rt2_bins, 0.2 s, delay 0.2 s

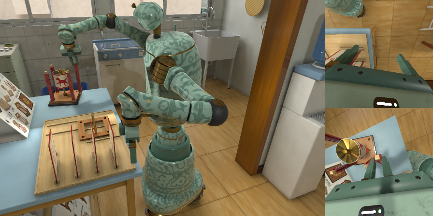R 585 -283 280, -3 -33 -94, -100 -6 5, 19. L 239 486 176, 1 -1 -100, 0 100 -1, 110. Base. Camera 228 1153 717, -13 -87 -48, -99 13 2

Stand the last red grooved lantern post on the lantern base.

0 139 99 122 109 125 127 255 128 128 128 128 128 128 0 128 128 128
